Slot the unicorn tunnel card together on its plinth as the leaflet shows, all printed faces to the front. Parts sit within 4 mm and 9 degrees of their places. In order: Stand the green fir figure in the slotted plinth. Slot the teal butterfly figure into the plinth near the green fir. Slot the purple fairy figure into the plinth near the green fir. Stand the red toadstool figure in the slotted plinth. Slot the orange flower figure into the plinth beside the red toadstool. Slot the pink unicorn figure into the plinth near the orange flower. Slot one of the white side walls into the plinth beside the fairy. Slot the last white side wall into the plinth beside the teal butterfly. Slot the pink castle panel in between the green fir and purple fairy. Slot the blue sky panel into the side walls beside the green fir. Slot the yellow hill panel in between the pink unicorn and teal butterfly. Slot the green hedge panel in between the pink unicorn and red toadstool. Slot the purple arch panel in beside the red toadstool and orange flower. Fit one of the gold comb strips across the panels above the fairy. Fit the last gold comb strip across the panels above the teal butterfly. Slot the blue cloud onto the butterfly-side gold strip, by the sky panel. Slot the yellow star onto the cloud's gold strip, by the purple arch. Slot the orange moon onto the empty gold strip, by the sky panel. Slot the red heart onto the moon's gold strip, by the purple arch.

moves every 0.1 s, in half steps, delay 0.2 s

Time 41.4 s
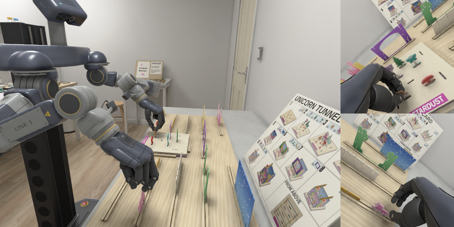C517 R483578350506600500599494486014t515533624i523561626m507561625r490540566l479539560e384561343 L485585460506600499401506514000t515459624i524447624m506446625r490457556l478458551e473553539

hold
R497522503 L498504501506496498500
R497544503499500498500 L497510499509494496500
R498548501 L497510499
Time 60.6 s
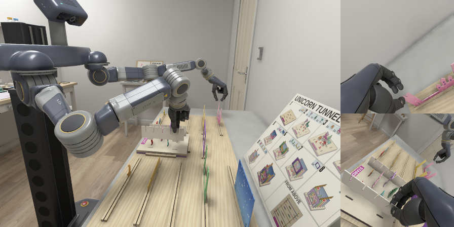C517 R506574431501600506514494599000t514540624i524553625m506552625r490543556l478541551e444552363 L575569543506600499401506514013t515467624i523439625m507439625r490460566l479461560e470533554

hold
hold
hold
hold
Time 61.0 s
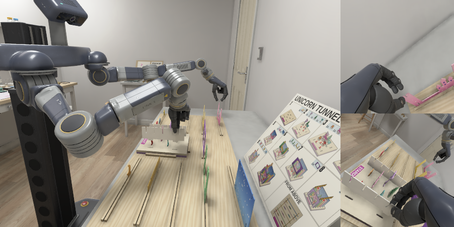C517 R506574431501600506514494599000t514540624i523553625m506552625r490543556l478541551e444552363 L575569543506600499401506513013t515467624i523439625m507439625r490460566l479461560e470533554

R497500497 L494498496
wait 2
L497498499
hold
R499502498500498500500 L497500499
R499516498503494501500 L497512499
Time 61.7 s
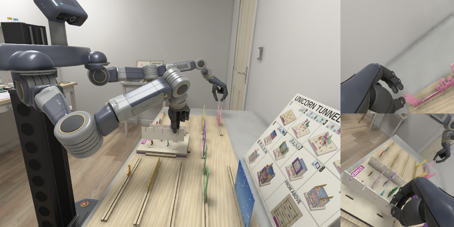C517 R506574430501600506514494599000t514540624i523553625m506552625r490543556l478541551e444552363 L575569543506600499401506513013t515467624i523439625m507439625r490460566l479461560e470533554

R499530498504492505500 L497526499
R497532499504494505500 L497526499
R497526499e499508503 L497520499
R497514499
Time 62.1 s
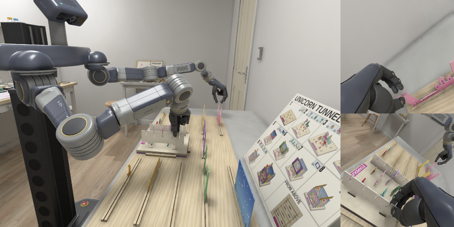C517 R506580430498600509510492599000t514540624i523553625m506552625r490543556l478541551e444556365 L575574543506600499401506513013t515467624i523439625m507439625r490460566l479461560e469536554

R497502499499500498500
hold
hold
R500502500 Lt500496500i500504500m500504500
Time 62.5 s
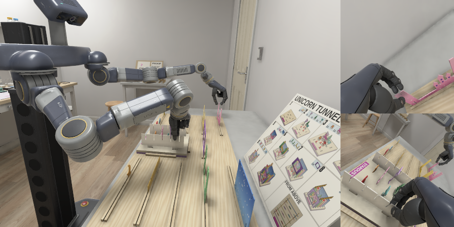C517 R506581430498600508510492599000t514540624i523553625m506552625r490543556l478541551e444556364 L575575543506600499401506513013t515467624i523439625m507439625r490460566l479461560e469536555

R500504500 Lt500495500m500505500
R497506499 Lt500495500i500505500m500505500
R497508499 Lt500495500i500505500m500506500
R497508499 Lt500496500i500505500m500506500
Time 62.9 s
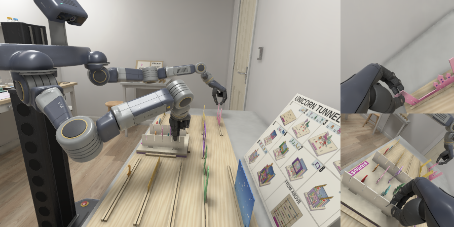C517 R506582430498600508510492599000t514540624i523553625m506552625r490543556l478541551e443556364 L575575543506600499401506513004t515463624i524443625m507444625r490460566l479461560e469536554

R497506499 Lt500495500i500505500
R497504499 Lt500496498i500501499m499502498r500500499
Lt501491496i499503498m499503497r500500498l500500498
Lt502486494i498505497m499506496r500500497
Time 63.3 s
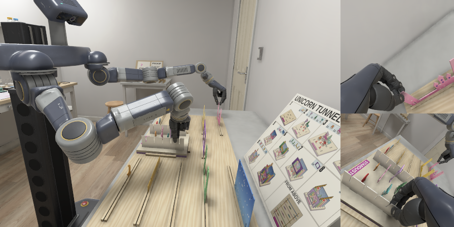C517 R506584430499600508510492599000t514540624i523553625m506552625r490543556l478541551e443557365 L575575543506600499401506513000t515461625i524447626m506447626r490460566l479461560e469536554

L497500499t502487495r500500497l501500497
Lt501488496r500500497
Lt501489496r500500497l501500498
Rt500505498i500498499m500497498 L497492499r500500497l500500498
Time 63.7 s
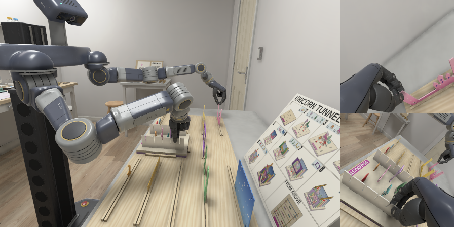C517 R506584430499600508510492599000t514540624i523553625m506552625r490543556l478541551e443557365 L575575543506600499401506513000t515460624i523447625m506447625r490460563l479461557e469536554

Rt501500500i500499500m500499500 L497480499
Rt500499500i500502500m500502500 L495464498r500500497l500500498
Rt500498500i500503500m500503500 L494452496
R497498499t499497500i500504500m500504500 L489444489r499499498l500499498
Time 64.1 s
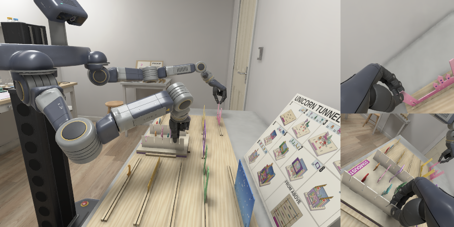C517 R506584430499600508510492599000t515538624i524554625m506553625r490543556l478541551e443557365 L575571543506600499401506514000t515460624i523447625m506447625r491460559l479460554e470534554

R498494501t500495500i500506500m500507500r500499502l500499501 L481440480500502500500
R498484501r500500504l501497503 L471442473
R497472499r500499505l501498505 L466446465r500499499l500499499e485478517
R497470499r500499503 L461454460e483474520
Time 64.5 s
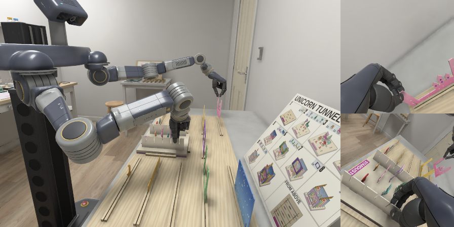C517 R506583430498600508510492599011t514534624i524560625m506560625r490542558l478540552e443556365 L571559539506600499401506514000t515460624i523447625m506447625r490459558l479459552e468529556

R499480498501502502500r500497504l500500502 L457460455e485482517
R503486486500508500500l500500502 L456466451r500499499l500499499e487486514
R511486469500516500500r500499503 L456472451
R518480451500524500500r500500502l501500502 L455472450
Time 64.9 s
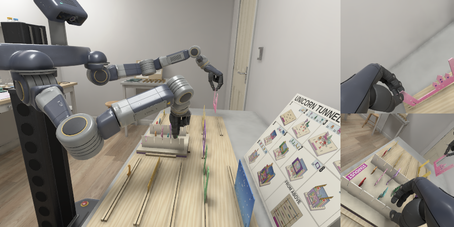C517 R507578428499600508514492599013t515533624i524561625m506561625r490540564l478539557e444554364 L562549528506600500401506514000t515460624i523447625m506447625r490458556l478458551e464525561

R522482439498532501500 L454476448
R525482431498534501500r500500501l500500502e481484475 L454478448
R526484428499534498500e481484475 L453480450
R527486430499536498500e480488478 L452484448
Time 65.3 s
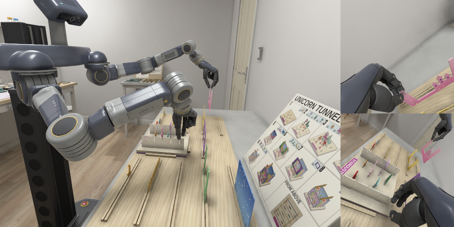C517 R513574414500600508537493593013t515533624i524561625m506561625r490540565l479539559e440552359 L552544517506600500401506514000t515460624i523447625m506447625r490458556l478458551e462522563

R527486430499536498500e484490483 L452484447
R529488429498534501500e488488488 L452486448
R527490430498534501500e488486488 L452488448e507502491
R527490430499536498500e488486488 L452490448e513510486
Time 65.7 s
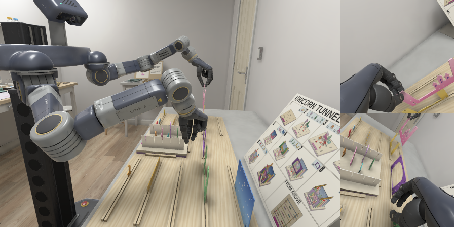C517 R519571398502600507561494579013t515533624i524561625m506561625r490540566l478539559e436549355 L541541505506600500401506514000t515460624i523447625m506447625r490458556l478458551e461519564

R527490430499536498500 L452492447
R529490429497534499500 L452492448
R528490432497534499500 L452492448
R528490432499534498500 L452494448
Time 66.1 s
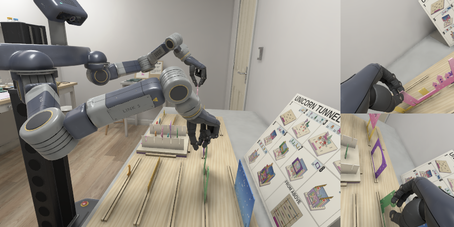C517 R526569382504600505580494560013t515533624i524561625m506561625r490540566l478539559e433546352 L531540493506600499401506514000t515460624i523447625m506447625r490458556l478458551e464520561

R527492430500534500500 L452496447e510484478
R527494430498536501500e504478498 L452496447e510482478
R528494432497536499500e506476500 L452498448500500500500e513486475
R528492432497534499500 L452500448e514488472
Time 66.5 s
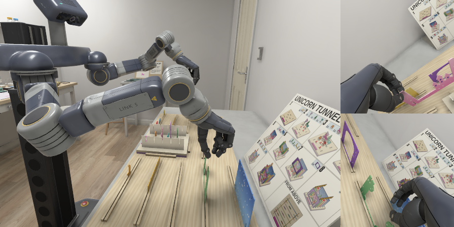C517 R532568369504600504592494539013t515533624i524561625m506561625r490540566l478539559e433543351 L522539483506600499401506514000t515460624i523447625m506447625r490458556l478458551e466516557

R528494432497534499500 L452502448e515486468
R528496432497536499500 L453504450
R527498430497536499500 L454508452
R528498432497534499500 L462510462
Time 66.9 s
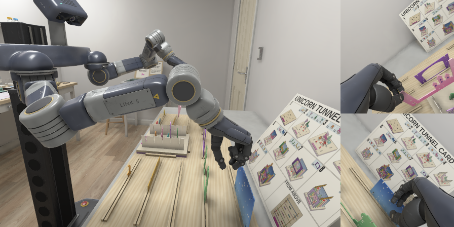C517 R539567353505600502599494513013t515533624i524561625m506561625r490540566l478539559e436538353 L512540471506600499401506514000t515460624i523447625m506447625r490458556l478458551e469513550

R527504435497534499500 L479508481
R520506450499526498500 L491506495
R510504476499514498500 L498506501
R502502495498506501500 L498504501
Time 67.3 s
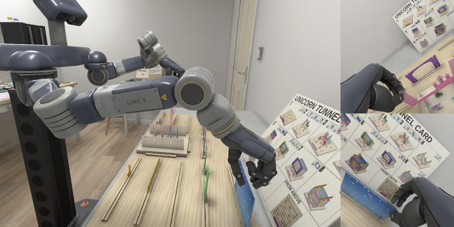C517 R545568338506600500599494488013t515533624i524561625m506561625r490540566l478539559e442535357 L507542465506600500401506514000t515460624i523447625m506447625r490458556l478458551e471513546

R500502500 L496504502
R498500501
hold
R496498502499502498500
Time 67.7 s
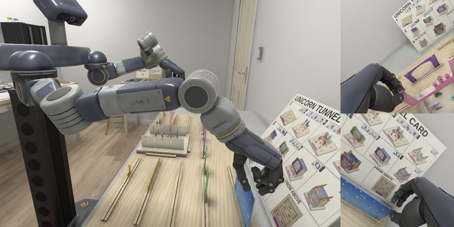C517 R545569337505600500599495486013t515533624i524561625m506561625r490540566l478539559e443534358 L507543465506600499401506514000t515460624i523447625m506447625r490458556l478458551e471513546

hold
R497498503500500500500 L498500501
hold
L499500503
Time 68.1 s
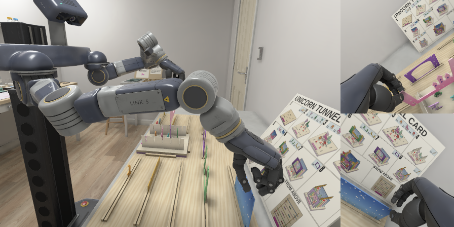C517 R545569337506600499599494486013t515533624i524561625m506561625r490540566l478539559e442535358 L507543465506600499401506514000t515460624i523447625m506447625r490458556l478458551e471513546

L500500504
hold
hold
hold
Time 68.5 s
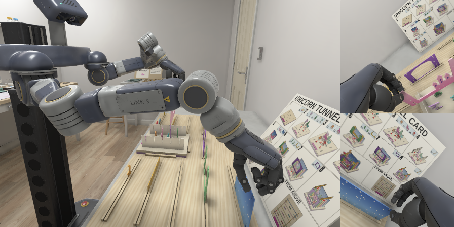C517 R545569337506600499599494486013t515533624i524561625m506561625r490540566l478539559e442535358 L507543465506600499401506514000t515460624i523447625m506447625r490458556l478458551e471514546

R499514503 L497512503496502495500
R499526503 L497526503492502492500
R497526503 L497546503e499524513
R497518503 L498560501e502528510
L498552501t500489496m500505498r500499500e502524506
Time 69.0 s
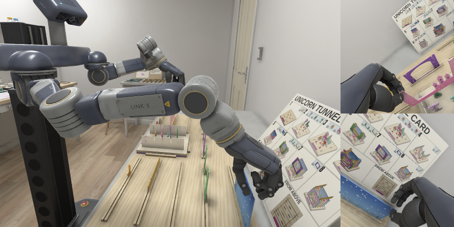C517 R546573337506600499599494486013t515533624i524561625m506561625r490540566l478539559e442537358 L507547465509599496402510515000t515460624i523447625m506447625r490458556l478458551e471517549

R496502502 L496536502
L496518502
hold
hold
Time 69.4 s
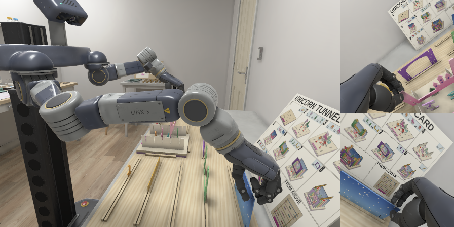C517 R546575337506600499599494486013t515533624i524561625m506561625r490540566l478539559e442538358 L507558465509600496402510515000t514460624i523447625m507447625r490457556l478458551e471521550

hold
hold
R497496503 L499498503
R498496505
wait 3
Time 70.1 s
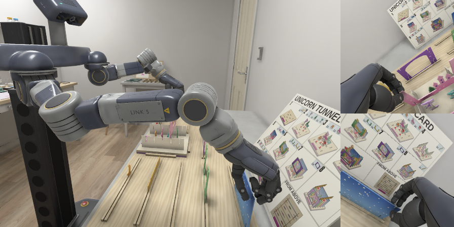C517 R546575338506600499599494486013t515533624i524561625m506561625r490540566l478539559e442538358 L507558465509599496402510515000t514460624i523447625m507447625r490457556l478458551e471521550

Rt500503500i500496500m500496500 L498498501502498499500
L496496502501496497500
Rt500503500i500496500m500496500
Rt500503500i500496500m500496500
Ri500496500m500496500 L499500503
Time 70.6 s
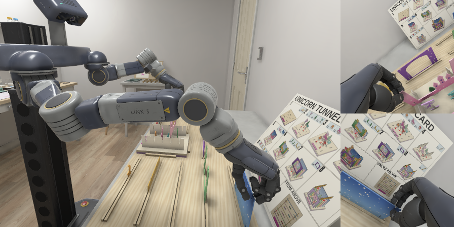C517 R546575338506600499599494486006t515536624i524557625m506557625r490540566l478539559e442538358 L507558465510599497401511513000t514460624i523447625m507447625r490457556l478458551e471521549

Rt500503500i500495500m500495500
Rt500503500i500496500
Rt501500500i499500500m501500500
Rt501505498i499499498m500499498l501500499
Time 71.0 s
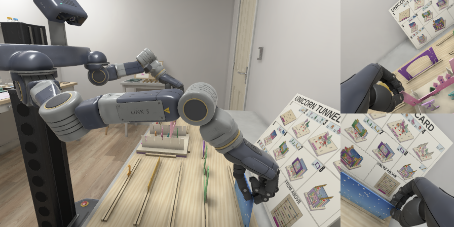C517 R546575338506600499599494486000t515538624i524552626m506552626r490540566l478539559e442538358 L507558465510599497401511513000t514460624i523447625m507447625r490457556l478458551e471521549

Rt501510496i499496498m500496497r500500497l501500497 L498502501
Rt501512496i499495498m499495497 L498508501503498501500
Rt501510497r500500497l501500497 L496516502t501489496m499506497
Ri499495498r500500497l501501497 L498522501500500500500
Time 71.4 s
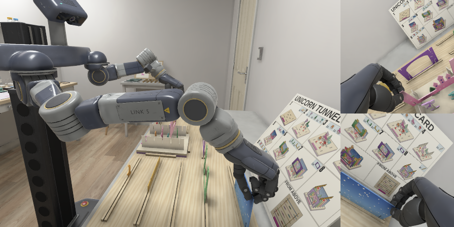C517 R546575338506600499599494486000t515539623i524552625m507553625r490540564l479539557e442538358 L507558465510599497401511513000t514460624i523447625m507447625r490457556l478458551e471521549

Rm500495498r500500497 L498526501
Ri499494498m500494498r500500497l500500498 L499524503
Rr500500497l500500498 L499518503
L496510502
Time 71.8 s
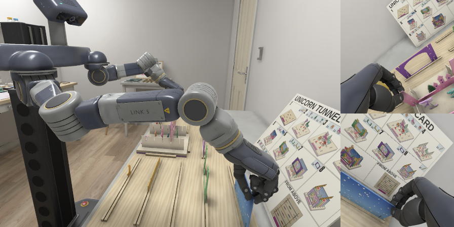C517 R546575338506600499599494486000t515540624i524552625m506552625r491540560l479540554e442538358 L507564465510600498401510513000t515460624i523447625m507447625r490457556l478458551e472524549

hold
Rt501511496i498495498m499495497r499501499l500501499
hold
hold
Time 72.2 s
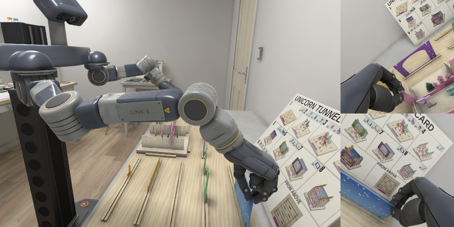C517 R546575338506600499599494486000t515539624i523552625m506552625r490540557l479540552e442538358 L507566465510599498401510513000t515460624i523447625m507447625r490457556l478458551e472525549

Ri499495498r500502499l500501499 L499506503
L499514503498502501500
L499518503e498508505
L499518503
Rr500501499 L499516503
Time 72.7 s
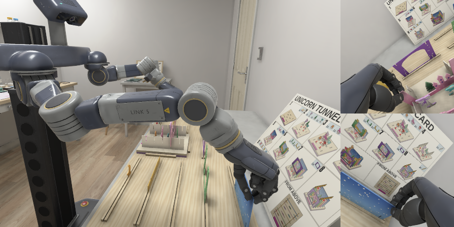C517 R546575338506600499599494486000t515539624i523552625m506552625r490542556l478542551e442538358 L507568466509600497401510514000t515460624i523447625m507447625r490457556l478458551e472526550

L498512501
hold
hold
L497500503
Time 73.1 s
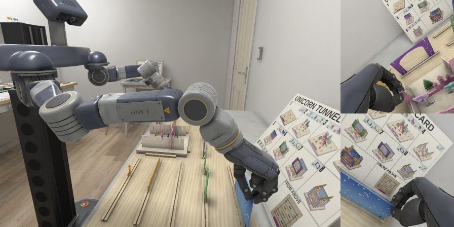C517 R546575338506600499599494486000t515539624i523552625m506552625r490543556l478542551e442538358 L507571465509600497401510514000t514460624i523447625m507447625r490457556l478458551e472528550

hold
R496496502 Lt501492498i500504499m499505498
R496482502 Lt500497499i500501499m500502499
R497464503 Lt500501500i500499500m500499500
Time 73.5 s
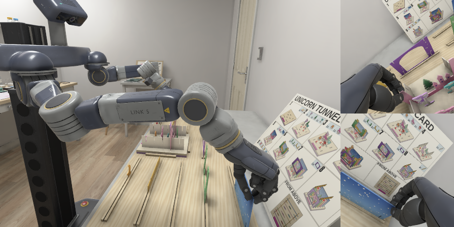C517 R545574337506600499599494486000t515539624i523552625m506552625r490543556l478542551e442538358 L507571466510600497401510514000t515460624i524447625m506447625r490457556l478458551e472528550

R496450510e503468501 Lt500502500i500498500m500498500
R491442521 Lt500503500i500497500m500496500
R482436540 L496496502t500504500i500496500m500496500
R475436560 L494490502t500504500i500495500m500494500r500501502l501502502
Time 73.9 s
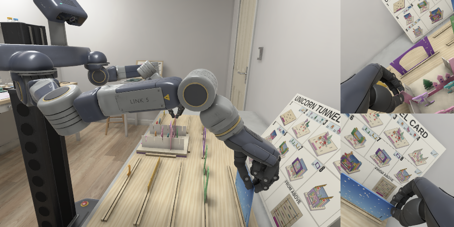C517 R545565339506600499599494486000t515539624i523552625m506552625r490543556l478542551e441532357 L507571466509600497401510513002t515462624i524445625m506445625r490457556l478458551e472528550

R471442571 L494480502t500503500i500496500r500502506l501503504
R470450578 L496472502r500501504l500501504
R467458581e483482490 L499478503t501501500r500501502l500501503
R466464584t500510496m500496498e486480493 L502486506r500500502
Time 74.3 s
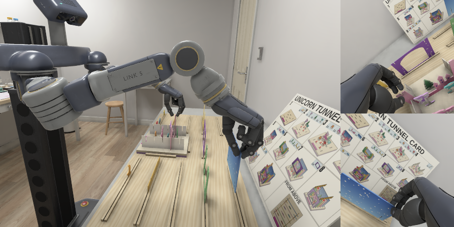C517 R539553354506600499599494486000t515539624i523552625m506552625r490543556l478542551e436529353 L506567466510600497401510514012t514466624i524440625m506439625r490459561l478460554e471526550

R467468586e495482498 L513488521t500501500i500499500l500500502e491492515
R467470586e501482502 L525486539r500500502l500500502
R466472588e502482504 L540486559500500500500r500500502
R466476588e508480510 L553490575501500502500l501500502
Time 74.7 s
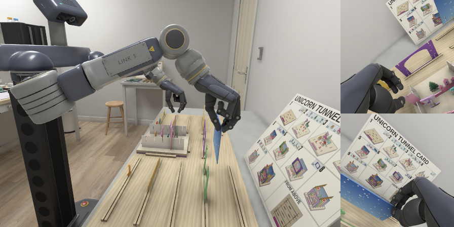C517 R532546373506600499599494486000t515539623i523552625m506552625r490543556l478542551e434524351 L510564470509600497401510514013t515467624i524439625m506439625r490459563l478460557e469524554

R466478588 L556494583r500500502
R466480588 L556496583
R466482588 L557498580500500500500l500500501e469512539
R466486588 L557502580r500501501
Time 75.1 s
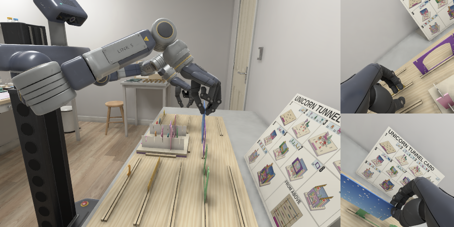C517 R525541392506600499599494486000t515539623i523552625m506552625r490543556l478542551e435520353 L522563487508600498401508514013t515467624i524439625m506439625r490459565l479461559e462528565

R465488586e521476524 L556502581503500501500
R466490588e525476529 L556504581
R464494589e529480533 L557506580500500500500
R465502586e530484535 L557510578500500500500
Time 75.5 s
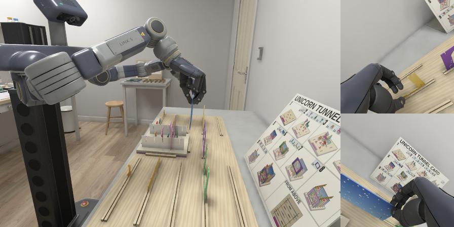C517 R517538412506600499599494486000t515539623i523552625m506552625r490543556l478542551e440515359 L535564505507600499401507514013t515467624i524439625m506439625r490460566l479461560e457530571

R470510573 L554516577
R476516556 L549518570501500502500
R485514532 L532514545
R494510511 L511510517
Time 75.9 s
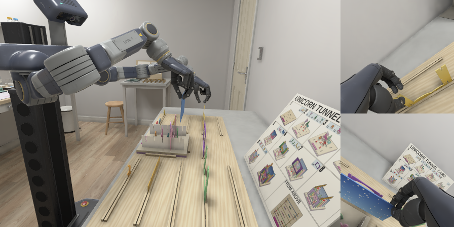C517 R511541429506600499599494486000t515539623i523552625m506552625r490543556l478542551e446513365 L549568524505600499401505514013t515467624i524439625m506439625r490460566l479461560e456534572

R496510500 L501504502501500497500
R497508497
R497504499
R497500499
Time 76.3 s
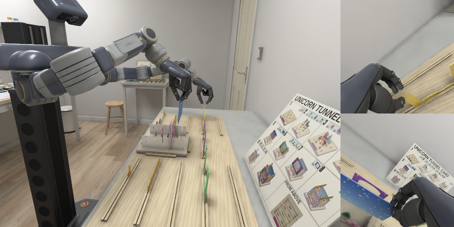C517 R510543430506600499599494486000t515539623i523552625m506552625r490543556l478542551e447514366 L550569525506600499401506514013t515467624i524439625m506439625r490460566l479461560e456535572

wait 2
L497498499
hold
R498498496 L497498497
hold
R498500496
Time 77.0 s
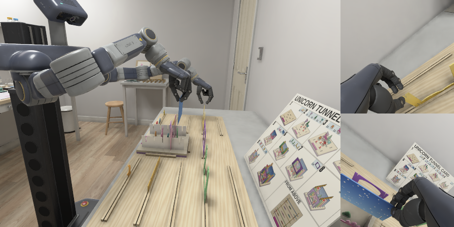C517 R510543430506600499599494486000t515539623i523552625m506552625r490543556l478542551e446514366 L550569525506600499401506514013t515467624i524439625m506439625r490460566l479461560e456535572

hold
hold
R497510499504498494500 L497514499
R499524498509498490500 L499528498e498508501
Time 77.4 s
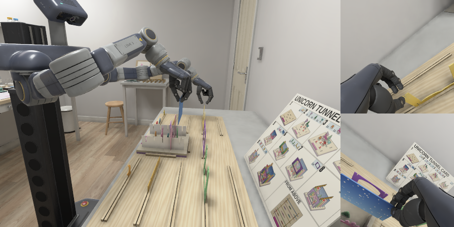C517 R510543429506600499599494486000t515539623i523552625m506552625r490543556l478542551e446515365 L549569525506600499401506514013t515467624i524439625m506439625r490460566l479461560e456535572

R499546498508498492500e492530482 L499526498e503508501
R497560499e495526489 L497516499
R496554500e500526494 L497508499
R497536499 L498502501
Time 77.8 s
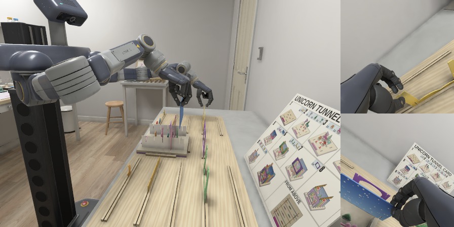C517 R511551430511599503599490487000t515539623i523552625m506552625r490543556l478542551e444520362 L550574525506600499401506514013t515467624i524439625m506439625r490460566l479461560e455537572

R497518499
hold
hold
hold
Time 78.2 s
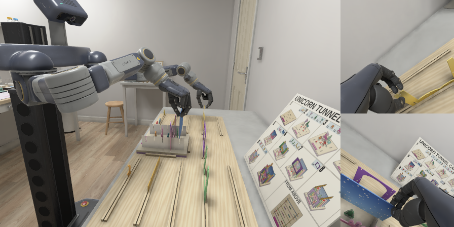C517 R511558430511599504599490487000t515539623i523552625m506552625r490543556l478542551e444523361 L550575525506600499401506514013t515467624i524439625m506439625r490460566l479461560e455538572

Lt500496500i500504500m500505500
R497498499500502500500
R497500499 Lt500496500i500504500m500505500
R498502501 Lt500496500i500504500m500505500
R498510501 Li500504500m500505500
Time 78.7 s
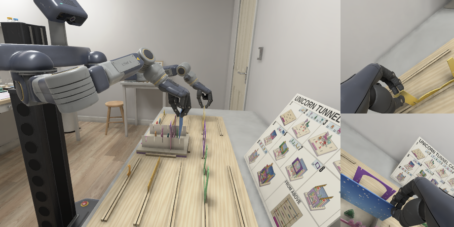C517 R511558430511599503598490486000t515539623i523552625m506552625r490543556l478542551e445523361 L550575525506600499401506514004t515463624i524443625m506444625r490460566l479461560e455538572

R497520499 Lt500496500i500504500m500504500
R497526497 Lt500501500i500504500m500501500
R497526499 Lt501496498i500501499m500503498
R498520501 Lt501491496i499502498m499505497r500500498l500500498
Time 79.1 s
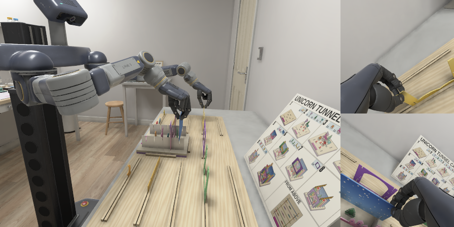C517 R511563430511599503599490486000t515539623i523552625m506552625r490543556l478542551e445526361 L550575525506600499401506514000t515462625i524447625m507447626r490460566l479461560e455538572

R500514500 Lt501486495i499503498m499506497r500500497
R497506499 Lt501488496l501500497
Li499504499r500500497
Lr500500497l501499498
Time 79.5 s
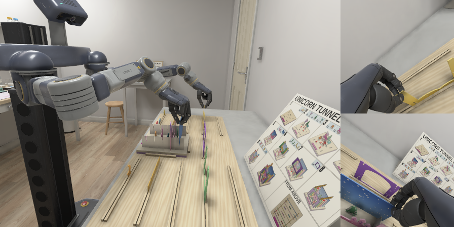C517 R511566430511599504599490486000t515539623i523552625m506552625r490543556l478542551e445528361 L550575525506600499401506514000t515460623i524447625m506448625r491460563l479461557e455538572

Ll500500498
R499500498 Lr500500497l500500498
R499506498
R497512499 Lr499499497l500499498
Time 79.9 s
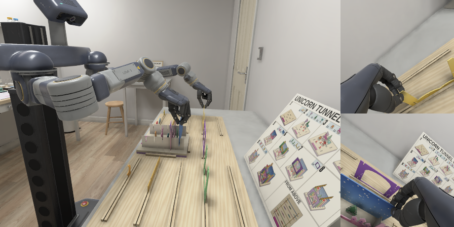C517 R511566430511599504599490486000t515539623i523552625m506552625r490543556l478542551e445528361 L550575525506600499401506514000t515460624i523447625m506448625r491460560l479460555e455538572

R497518499e500504500
R497520499
R497516499 Lr500499499l500499498
R497512499
